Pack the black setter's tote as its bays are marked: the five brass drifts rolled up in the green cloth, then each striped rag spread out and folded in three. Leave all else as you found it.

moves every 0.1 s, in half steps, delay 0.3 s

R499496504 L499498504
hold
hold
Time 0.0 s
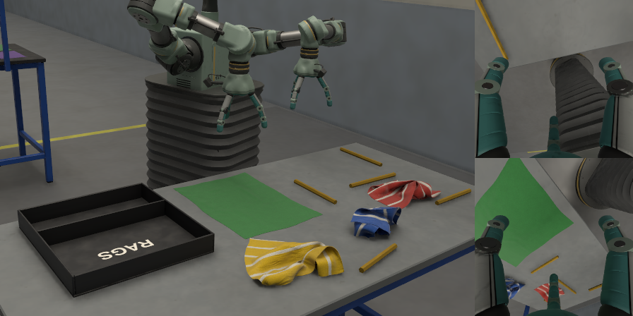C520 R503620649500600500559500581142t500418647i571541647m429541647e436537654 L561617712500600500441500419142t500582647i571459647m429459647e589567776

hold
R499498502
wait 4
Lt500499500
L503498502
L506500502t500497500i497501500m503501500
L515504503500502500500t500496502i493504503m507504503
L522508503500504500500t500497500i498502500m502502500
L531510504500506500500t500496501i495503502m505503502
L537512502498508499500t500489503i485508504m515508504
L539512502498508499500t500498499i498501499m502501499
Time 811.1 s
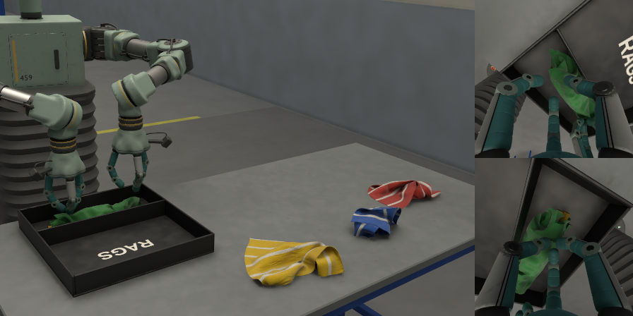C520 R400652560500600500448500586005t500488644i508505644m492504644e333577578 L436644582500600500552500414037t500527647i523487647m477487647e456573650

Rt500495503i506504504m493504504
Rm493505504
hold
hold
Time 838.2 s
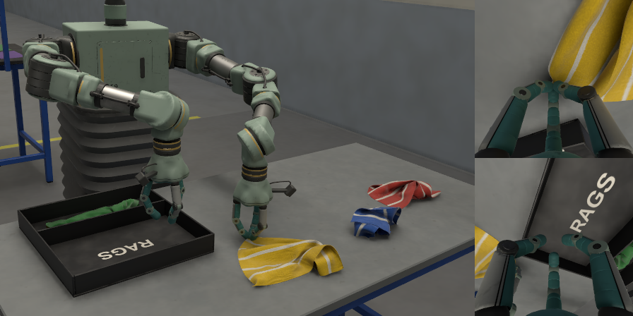C520 R464642535500600500448500585029t500478647i520511647m481511647e397570555 L513662554500600500559500420000t500507646i506494647m494496647e517586623

L498474506
L499482504
hold
hold
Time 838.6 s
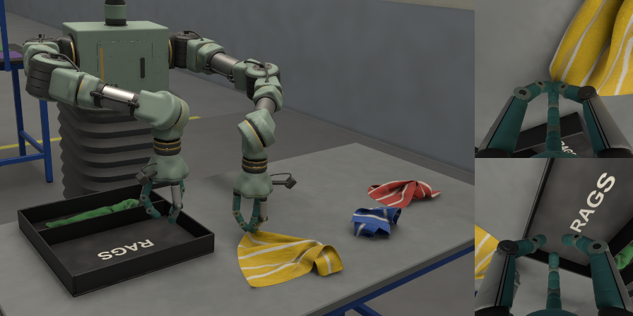C520 R464642535500600500448500585029t500478647i520511647m481511647e397570555 L513657554500600500559500419000t500507646i506494647m494496647e518582624

L498494503
hold
L498496503
hold
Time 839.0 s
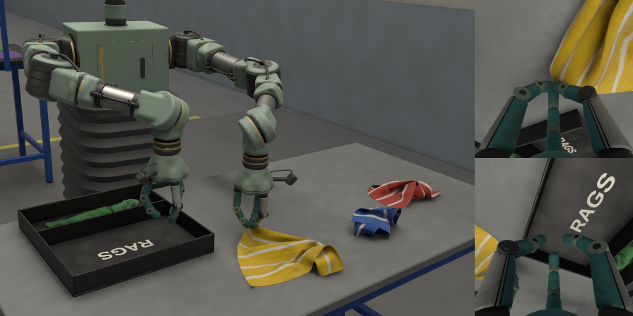C520 R464642535500600500448500585029t500478647i520511647m481511647e397570555 L513655554499600501559501419000t500507646i506494647m494496647e518581624

R498496503 L500498507
L504496512500502500500
R499494509500498500500 L510494525498504499500
R501492513500496500500 L518492538498508499500
R502492518500494500500t500499500m499501500 L526490555498514499500
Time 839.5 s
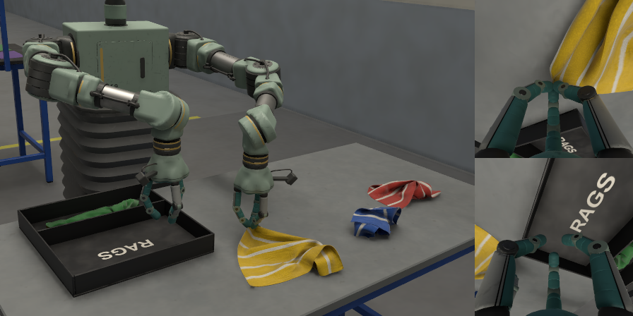C520 R464642535500600500448500585029t500478647i520511647m481511647e397570555 L513655555500600501559501419000t500507646i506494647m494496647e519581624

R503490521500494500500 L533488567500516500500
R505490522500492500500 L536488576500518500500
R505488522498492499500 L538488582500520500500
R505490525498492499500t500499500i501501500m499500500 L534490584500520500500
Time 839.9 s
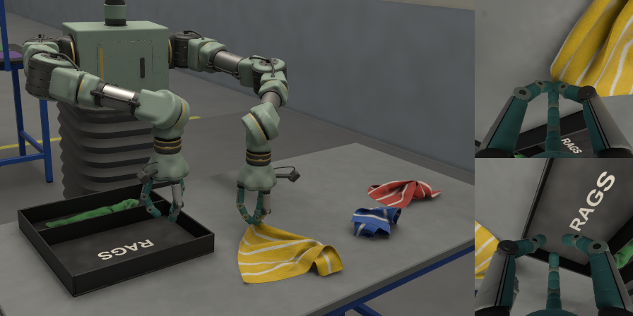C520 R464642536500600500446500584029t500478647i520511647m481511647e397570555 L516654559500600500556500417000t500507646i506494647m494496647e524580628

R506490528500492500500 L528490585500520500500
R510492533500490500500 L520492587500518500500
R514494540500488500500 L510494590500516500500
R517496547500488500500 L502496592500514500500
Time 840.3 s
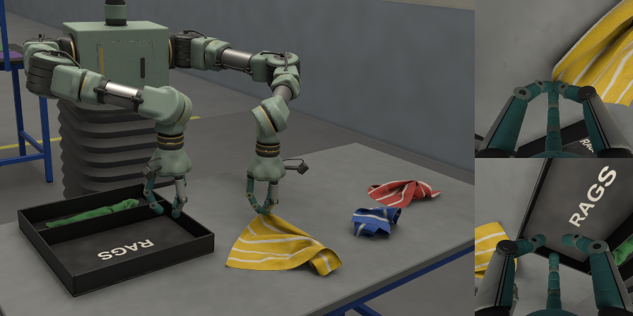C520 R466640540500600500443500582030t500477647i520512647m480512647e397569555 L522653572500600500546500411000t500507646i506494647m494496647e534577640

R518496550500488500500 L495498592500514500500
R519496548500488500500 L492498590502514501500
R519498548500488500500 L489500591502514501500
R519498548500488500500 L487498589500514500500
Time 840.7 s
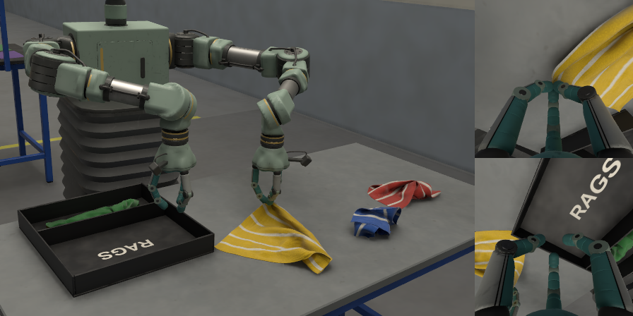C520 R468640545500600500438500578032t500476647i521512647m479512647e399568556 L525652586500600499538499407000t500507646i506494647m494496647e542576653

R519498548500486500500 L487498589500512500500
R519498548501486498500 L487498589500512500500
R519498548501488498500 L489500591503514499500
R519498551500488500500 L489500591503514499500
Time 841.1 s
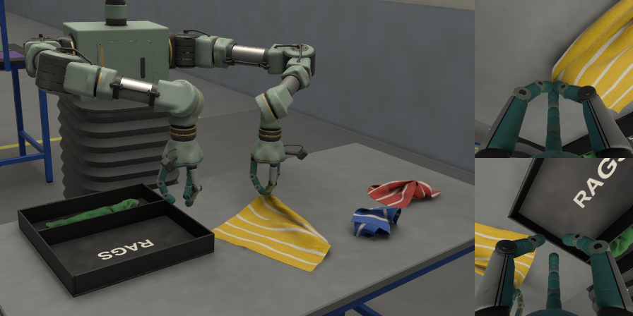C520 R472640553500600500433500574032t500476647i521512647m479512647e402568557 L524653600500600499530499405000t500507646i506494647m494496647e547575665

R519498548500488500500 L487500589500514500500
R518496545500488500500 L488500585500512500500
R516496541500488500500 L489500579500512500500
R513498535 L489498564502510501500
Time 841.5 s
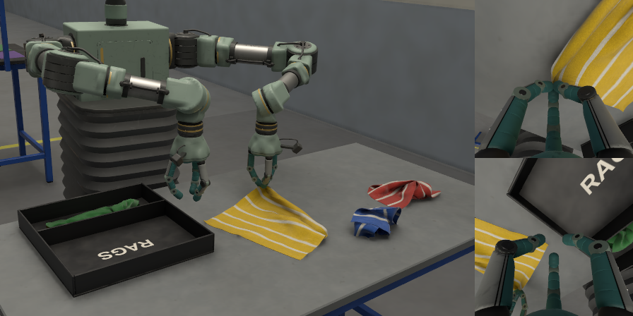C520 R476640562500600500427500568032t500476647i521512647m479512647e407567559 L522653617500600500522500402000t500507646i506494647m494496647e550575680

R507498526500494500500 L493498548
R504498517 L493498529
hold
L496496507501502498500
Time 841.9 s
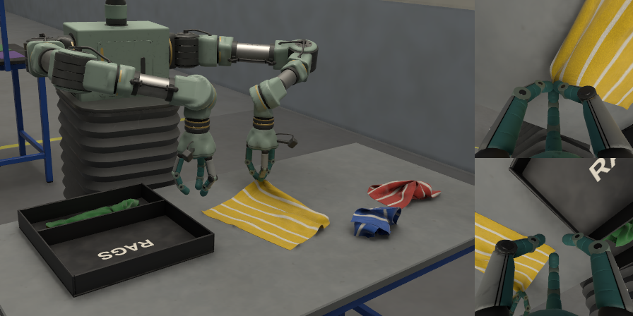C520 R478639568500600500423500564032t500476647i521512647m479512647e409567561 L521653628500600499516499401000t500507646i506494647m494496647e551575689

L498496503
hold
hold
R497500505500496500500
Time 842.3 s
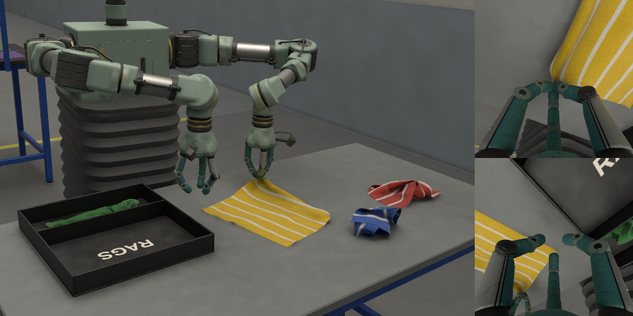C520 R479640570500600500422500563032t500476647i521512647m479512647e410567561 L521654631500600500515500401000t500507646i506494647m494496647e551575692

R497502508500492500500
R499506516500484500500
R499510523501478498500
R500516533501468498500
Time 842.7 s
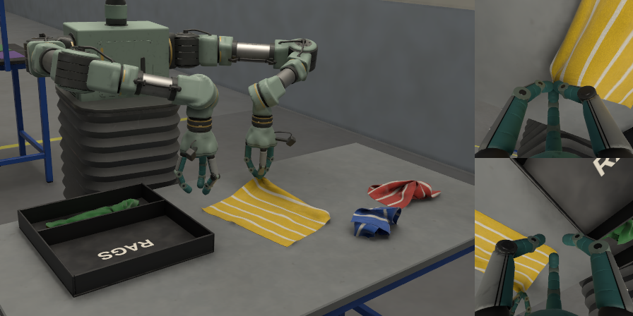C520 R479640570500600500421500562032t500476647i521512647m479512647e410567561 L521653632500600500514500401000t500507646i506494647m494496647e551575692

R501520539500464500500
R502522544498460499500
R504522545498458499500 L497498501
R502522544500458500500
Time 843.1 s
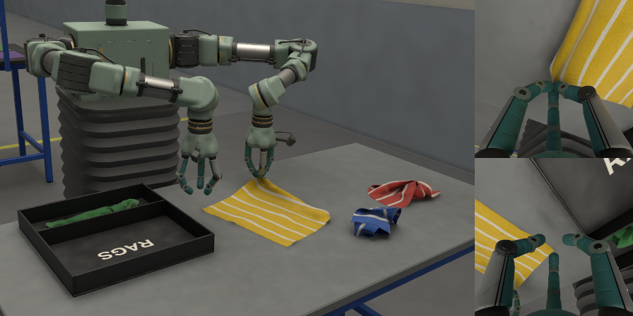C520 R480642574500600500414500551032t500476647i521512647m479512647e411568562 L521653632500600500515500401000t500507646i506494647m494496647e551575692

R502522544500458500500
R502522544500458500500
R502522544501458498500
R501524543501458498500
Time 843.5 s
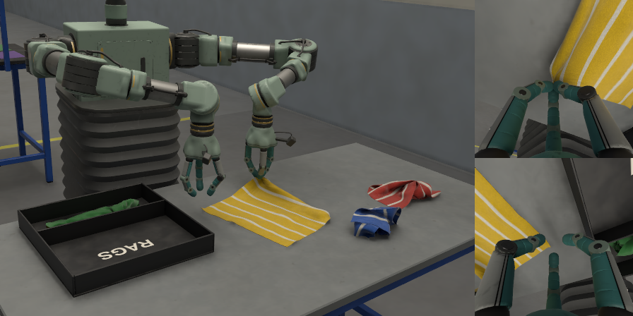C520 R481646581500600500405500530032t500476647i521512647m479512647e414570563 L521653632500600500514500401000t500507646i506494647m494496647e551575692

R502526542501458498500
R502534534500468500500
R500544526500478500500
R497550519
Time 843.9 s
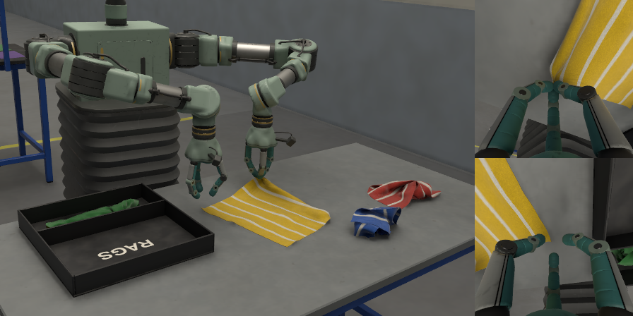C520 R482650588500600500400500507032t500476647i521512647m479512647e417572565 L521654632500600500515500401000t500507646i506494647m494496647e551575692

R497548512
R497536508
R497524505
R496512502
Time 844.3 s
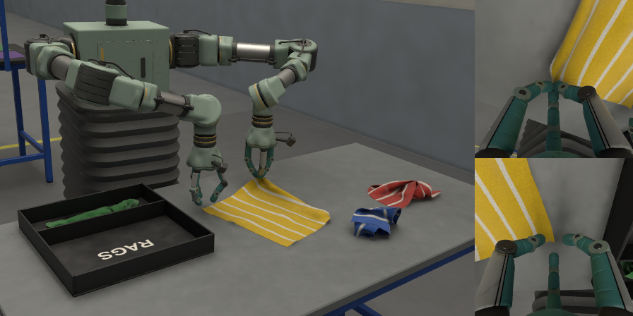C520 R482658592500600500400500494032t500476647i521512647m479512647e419576567 L521654632500600500514500401000t500507646i506494647m494496647e551575692

hold
hold
hold
hold
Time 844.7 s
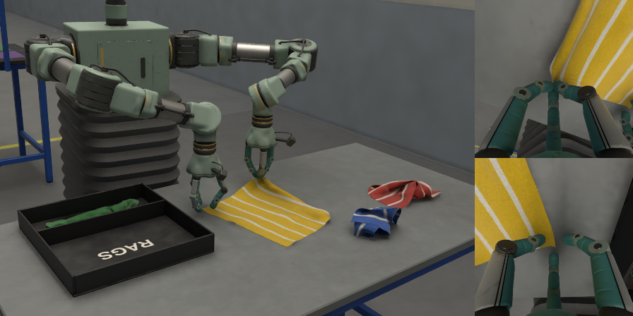C520 R482662593500600500400500494032t500476647i521512647m479512647e420579567 L521654632500600500514500401000t500507646i506494647m494496647e551575691

hold
hold
R497498501
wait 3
R497502501
R497504501
R497506501
R497506501
R497506501
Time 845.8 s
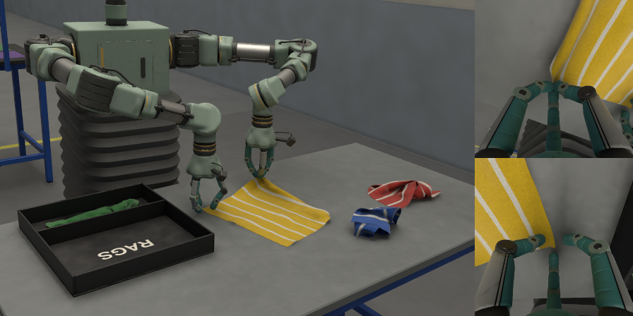C520 R482663593500600500400500494032t500476647i521512647m479512647e420580567 L521654632500600500515500401000t500507646i506494647m494496647e551575692

R497504501t500505500i495497500m505497500
hold
Rm505497500
Rt500505500i495497500m505497500
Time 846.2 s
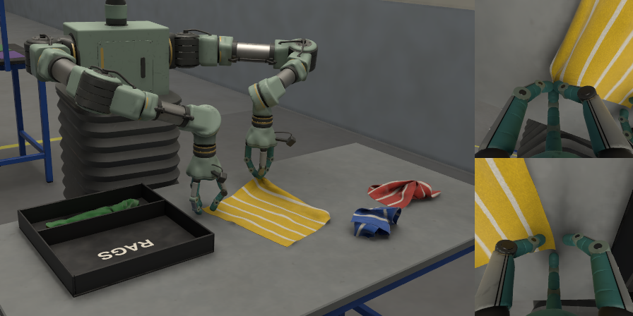C520 R482663592500600500400500494032t500476646i521512647m479512647e420580567 L521653632500600500515500401000t500507646i506494647m494496647e551575692

Ri496497500m505497500
Rt500504500i496497500m505497500
Rt500504500i496497500m505497500
Rt500504500i495497500m505497500
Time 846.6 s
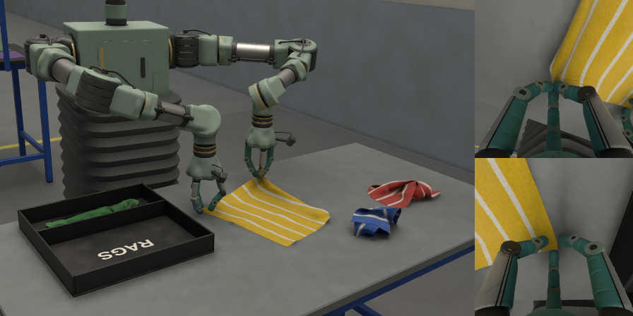C520 R482663593500600500400500494019t500483646i515509647m485509647e420581568 L521653632500600500514500401000t500507646i506494647m494496647e551575691

Rt500504501m505497500
R496504499t500504501i495497500m505497500
Rt500505500i495497500m505497499
Rt500506500i495497500m506496499
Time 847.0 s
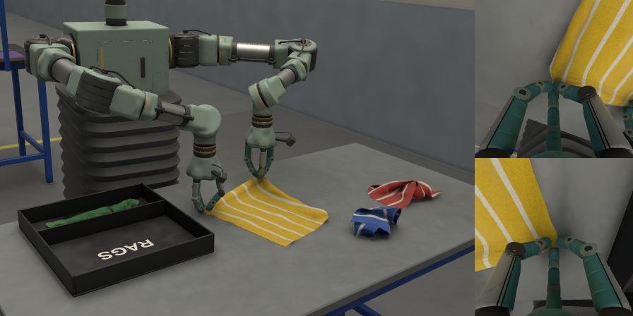C520 R482663593500600500400500494008t500487646i510506647m490506647e420581568 L521653632500600500514500401000t500507646i506494647m494496647e551575691

R496504499t500506499i495497499m506496498
Rt500501499i494497499m506496499
Rm507495499
Rt500503499i497498498m504497498
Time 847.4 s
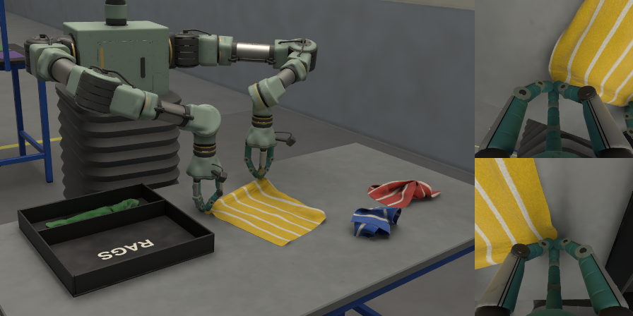C520 R482663593501600500400501494000t500492648i506503648m492505648e420580567 L521653632500600500514500401000t500507646i506494647m494496647e551575691

Rt500514494i485492490m515491490
Rt500523487i474486478m525485478
R498502499t500527482i467482470m532482470
hold
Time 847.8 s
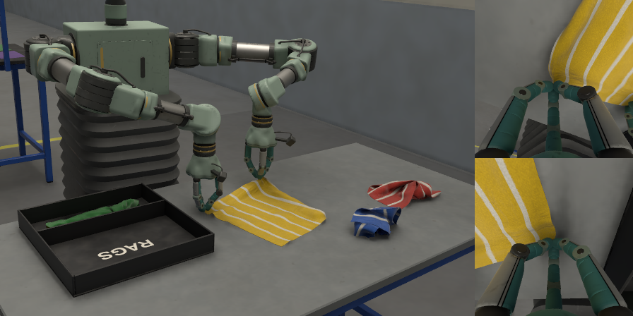C520 R482663593500600501400500494000t500491648i506502648m494504649e420580567 L521653632500600500514500401000t500507646i506494647m494496647e551575691

R497502501
Rm531482471
R497504501
hold
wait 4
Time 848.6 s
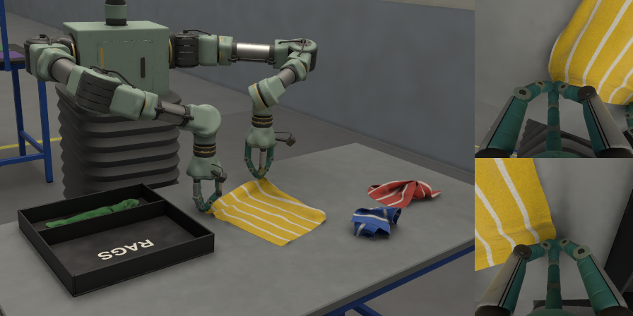C520 R482663593500600500400500494000t500494647i505503647m495503647e420580567 L521653632500600500515500401000t500507646i506494647m494496647e551575691

R497502501
hold
R497504501
hold
hold
hold
R497502501
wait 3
R494500501
R494494501 L497498501
R489484502500502500500 L496502499499502502500
R485472505500506500500 L493504500499504502500
R478464512500508500500 L488506504499508502500
R471466519500512500500 L481506511500512500500
R463476528500512500500 L476506518498514499500
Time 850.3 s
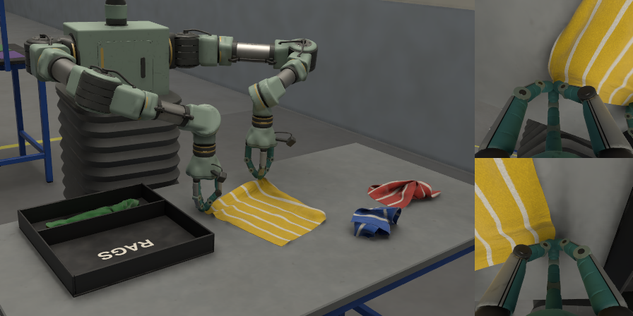C520 R481662593500600500400500494000t500494647i505503647m495503647e419579567 L521654631500600500514500401000t500507646i506494647m494496647e551575692

R457488537500514500500 L471506522498516499500
R455496540500514500500 L468506527500516500500
R454498542500514500500 L468504527500516500500
R454500542500514500500 L467504529500516500500
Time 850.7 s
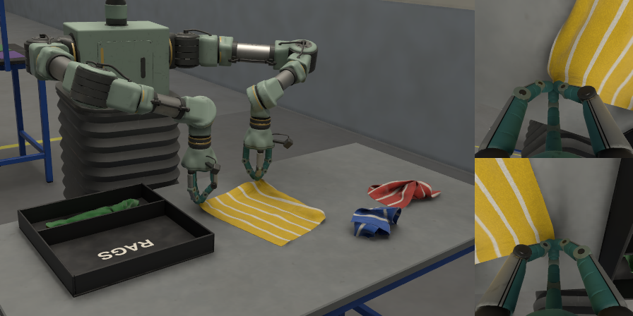C520 R478658595500600500400500500000t500494647i505503647m495503647e417577565 L519655633500600500509500400000t500507646i506494647m494496647e551576692

R455500540500514500500 L466504526500516500500
R459500538499512502500 L469504525500516500500
R465500532499510502500 L472502520500514500500
R472500525500508500500 L480502516500510500500
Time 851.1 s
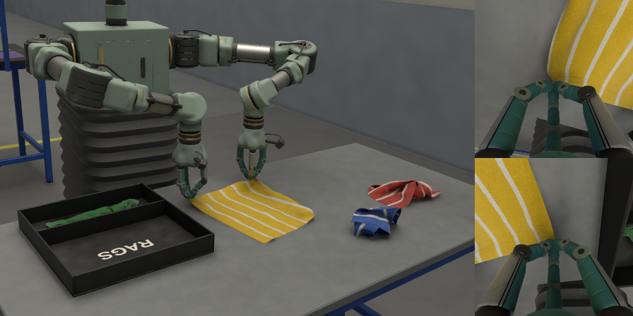C520 R471658602500600500400500508000t500494647i505503647m495503647e415577564 L514656637500600499500499400000t500507646i507494647m494496647e551577693

R482500517 L485500512500506500500
R487498508
hold
R496498502
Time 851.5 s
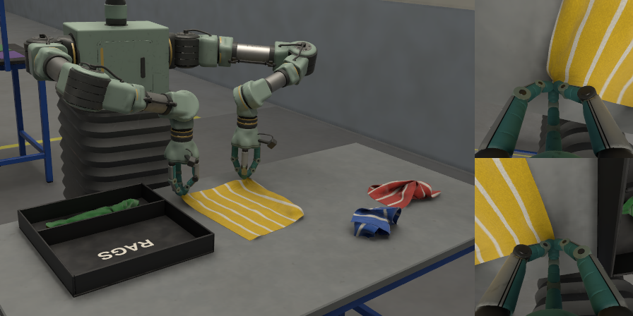C520 R465658607500600499401500514000t500494647i505503647m495503647e414578563 L510657640500600499492499400000t500507646i507494647m494496647e551578693

hold
hold
hold
hold
L497498498
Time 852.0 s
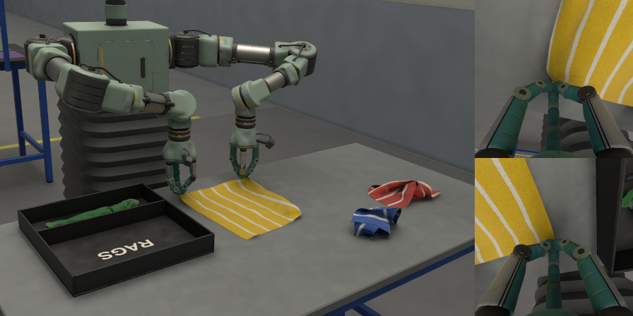C520 R464658608500600500401500515000t500494647i505503647m495503647e414578563 L509658641500600499491499400000t500507646i507494647m494496647e551578693

hold
hold
L497496501
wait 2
R498490499 L498490499
R501478496498500499500 L502480494498500499500e501484496
R508458488497500498500 L508460488498500496500
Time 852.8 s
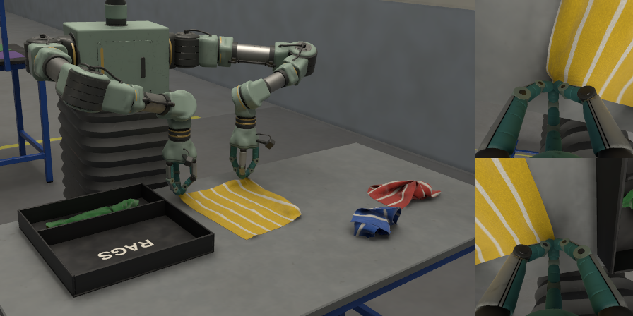C520 R464658608500600500401500515000t500494647i505503647m495503647e414578563 L509657641500600499491499400000t500507646i507494647m494496647e551578693

R512440482493500496500 L512442482494500494500
R516420475492502495500 L516422475493500493500
R520406470490500493500 L521408471493500493500
R525396466490500493500 L523398468491502492500
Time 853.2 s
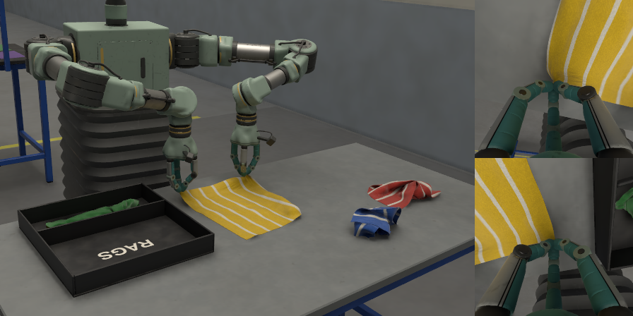C520 R465653606501600498401501515000t500494647i505503647m495503647e414574563 L510653639501600498490498400000t500507646i507494647m494496647e551574693

R526394464490500493500 L525396466491502492500
R528394461491500492500 L527396463490500493500
R530396457491500492500t500519488i476486480m524486480 L530398457490500493500
R532398454489500491500t500513492i483491487m517490487 L532400454489500491500
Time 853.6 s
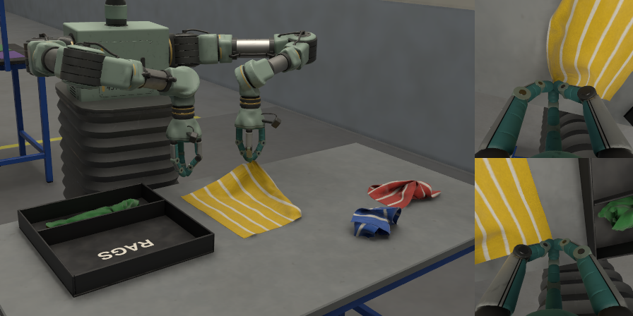C520 R469640601504600493401505515000t500494647i505503647m495503647e413565563 L514640634505600494490494401000t500507646i507494647m494496647e551569694

R534402451488500492500t500506496i490496493m509494493 L534402448489500491500
R538406446488500492500t500502498i495498497m504497497 L536406445489500491500e492450483
R540410442488500492500i495498497m504496497 L540408442489500491500
R542412439488500490500i495498497m504496497 L541412441489500491500
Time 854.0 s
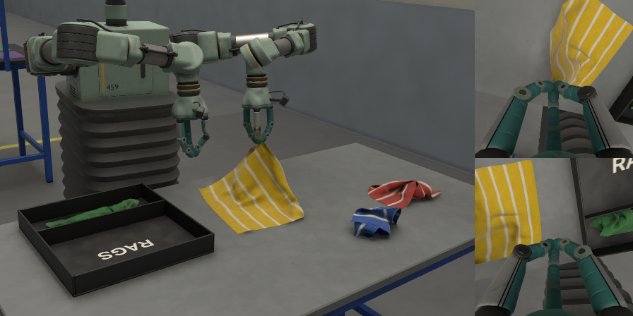C520 R475622593509599487402511514000t500494647i505503647m494503647e410550565 L520622626509599487489488401000t500507646i507494647m494496647e550560694

R542412439488500490500 L542412439487500491500
R542412439488500490500 L543412437487500491500
R542412439488500492500 L543412437487500491500
R542412439487500491500t500503498 L542414439488500490500
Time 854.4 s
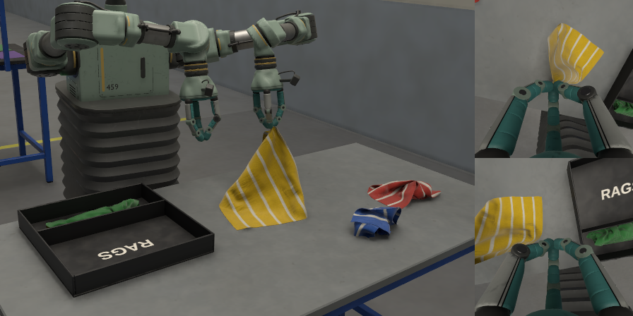C520 R482609584513597482402516514000t500492647i506504647m493503647e410543567 L526609617513597482489484402000t500507646i507494647m494496647e549554692

R542416439487500491500 L542414439488500490500
R538422446489500491500 L539420444489500491500
R532430451491500492500 L532430451490500493500
R523446465493500493500 L523446465492500495500
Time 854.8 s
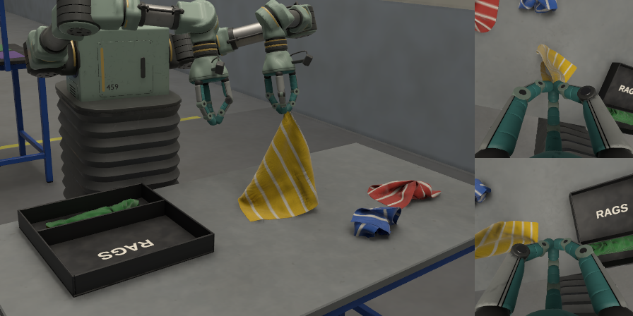C520 R489595574518595475403521512000t500492646i506504647m493503647e410536571 L534595607518595475488477403000t500507646i507494647m494496647e547548688

R515462477 L514462475
R508478488 L506478487
R502490494 L502488494
hold
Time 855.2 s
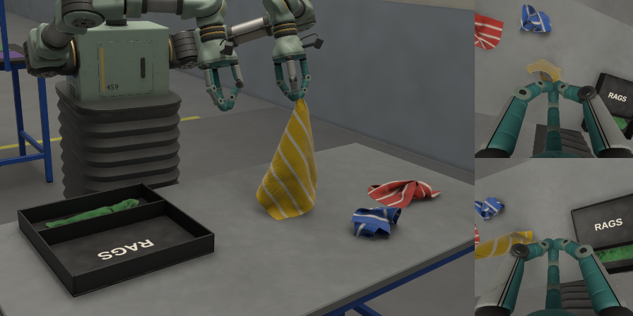C520 R495585566521593471404526511000t500492646i506504647m493503647e412532575 L540585599521593471487473405000t500507646i507494647m494496647e545543684

hold
hold
hold
hold
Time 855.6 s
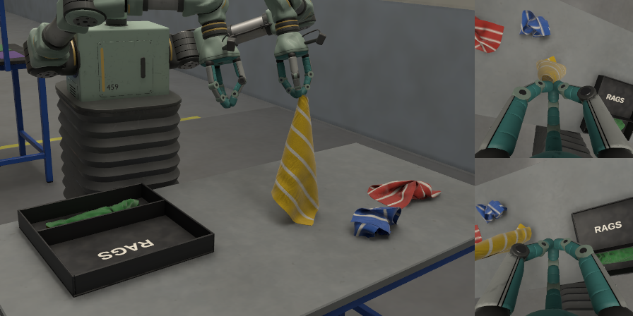C520 R496583565522593470404526511000t500492646i506504647m493503647e412531575 L541583598522593470487472405000t500507646i507494647m494496647e544542682

Rm504497497
hold
hold
hold
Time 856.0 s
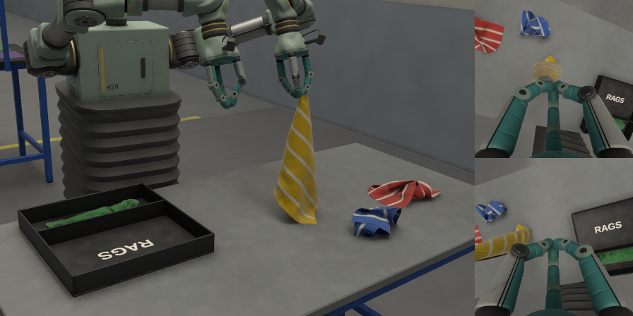C520 R496583565522593470404526511000t500492646i506504647m493503647e412531575 L541583598522593470487472405000t500507646i507494647m494496647e544542682

hold
hold
hold
hold
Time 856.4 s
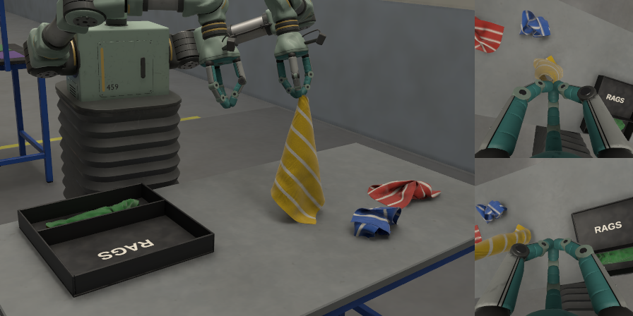C520 R496583565522593470404526511000t500492646i506504647m493503647e412531575 L541583598522593470487472405000t500507646i507494647m494496647e544542682

hold
hold
hold
hold
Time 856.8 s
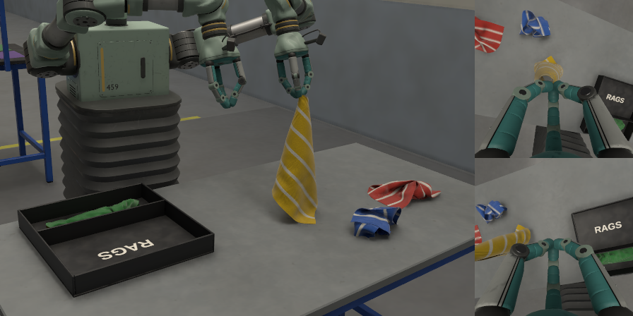C520 R496583565522593470404526511000t500492646i506504647m493503647e412531575 L541583598522593470487472405000t500507646i507494647m494496647e544542682

hold
hold
hold
hold
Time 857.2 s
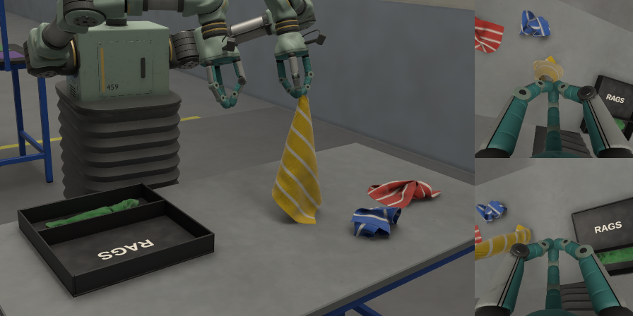C520 R496583565522593470404526511000t500492646i506504647m493503647e412531575 L541583598522593470487472405000t500507646i507494647m494496647e544542682

hold
hold
hold
hold
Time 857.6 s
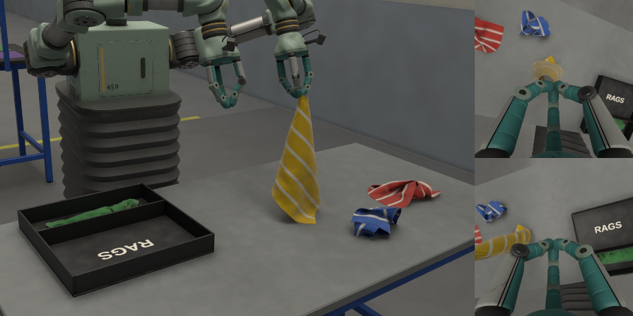C520 R496583565522593470404526511000t500492646i506504647m493503647e412531575 L541583598522593470487472405000t500507646i507494647m494496647e544542682

hold
hold
hold
hold
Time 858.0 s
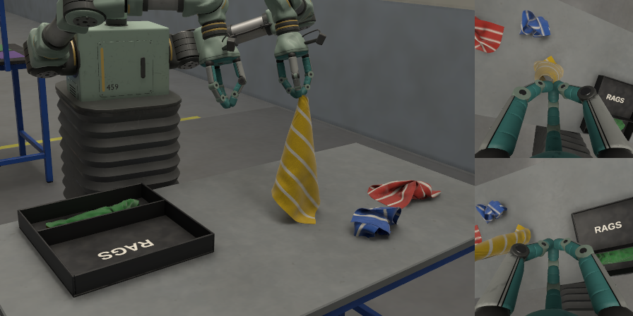C520 R496583565522593470404526511000t500492646i506504647m493503647e412531575 L541583598522593470487472405000t500507646i507494647m494496647e544542682

hold
hold
hold
hold
